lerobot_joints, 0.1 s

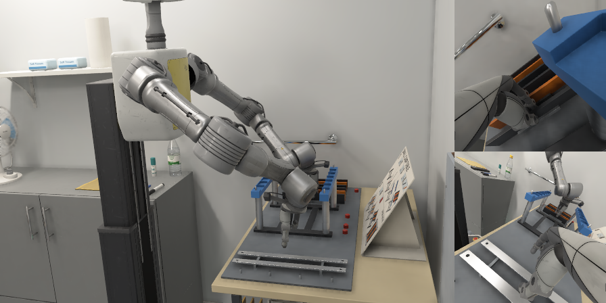R joints 53 52 -87 110 95 -37 -38, 451 -120 96, -19 1 -98, -7 100 2, 44, tips 12 8 133, 16 90 131, 7 47 81, -11 44 71. L joints 31 54 -70 97 28 -93 143, 531 431 47, 0 1 -100, -11 -99 -1, 5, tips 16 -37 136, 26 -58 136, 7 -59 136, -11 -58 132. Torso joints 905. Base. Camera 578 -1435 687, -21 95 -23, 98 20 -6
{"right_j1.pos": 53.3, "right_j2.pos": 52.1, "right_j3.pos": -86.6, "right_j4.pos": 109.6, "right_j5.pos": 94.6, "right_j6.pos": -37.5, "right_j7.pos": -38.0, "right_grip.pos": 42, "right_thumb_x.pos": 11.8, "right_thumb_y.pos": 8.5, "right_thumb_z.pos": 132.7, "right_index_x.pos": 16.3, "right_index_y.pos": 89.7, "right_index_z.pos": 131.3, "right_middle_x.pos": 6.6, "right_middle_y.pos": 46.8, "right_middle_z.pos": 80.7, "right_ring_x.pos": -11.2, "right_ring_y.pos": 43.7, "right_ring_z.pos": 71.2, "left_j1.pos": 30.5, "left_j2.pos": 53.7, "left_j3.pos": -70.0, "left_j4.pos": 97.2, "left_j5.pos": 27.7, "left_j6.pos": -92.7, "left_j7.pos": 143.3, "left_grip.pos": 5, "left_thumb_x.pos": 16.2, "left_thumb_y.pos": -37.4, "left_thumb_z.pos": 135.6, "left_index_x.pos": 25.8, "left_index_y.pos": -58.5, "left_index_z.pos": 136.4, "left_middle_x.pos": 6.9, "left_middle_y.pos": -59.4, "left_middle_z.pos": 136.0, "left_ring_x.pos": -11.0, "left_ring_y.pos": -58.0, "left_ring_z.pos": 132.1, "t1.pos": 904.9, "forward.pos": 0.0, "left.pos": 0.0, "turn_left.pos": 0.0}

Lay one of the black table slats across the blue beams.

{"right_j1.pos": 52.4, "right_j2.pos": 52.8, "right_j3.pos": -86.3, "right_j4.pos": 108.3, "right_j5.pos": 95.1, "right_j6.pos": -37.0, "right_j7.pos": -37.9, "right_grip.pos": 30, "right_thumb_x.pos": 13.8, "right_thumb_y.pos": 17.9, "right_thumb_z.pos": 123.5, "right_index_x.pos": 16.2, "right_index_y.pos": 79.8, "right_index_z.pos": 123.2, "right_middle_x.pos": 6.6, "right_middle_y.pos": 46.4, "right_middle_z.pos": 80.9, "right_ring_x.pos": -10.7, "right_ring_y.pos": 43.3, "right_ring_z.pos": 71.7, "left_j1.pos": 30.5, "left_j2.pos": 53.6, "left_j3.pos": -70.0, "left_j4.pos": 97.0, "left_j5.pos": 27.6, "left_j6.pos": -92.5, "left_j7.pos": 143.4, "left_grip.pos": 0, "left_thumb_x.pos": 18.8, "left_thumb_y.pos": -55.5, "left_thumb_z.pos": 129.0, "left_index_x.pos": 23.6, "left_index_y.pos": -52.7, "left_index_z.pos": 132.8, "left_middle_x.pos": 5.9, "left_middle_y.pos": -55.8, "left_middle_z.pos": 134.0, "left_ring_x.pos": -11.0, "left_ring_y.pos": -55.2, "left_ring_z.pos": 130.6, "t1.pos": 904.7, "forward.pos": 0.0, "left.pos": -0.1, "turn_left.pos": 0.0}
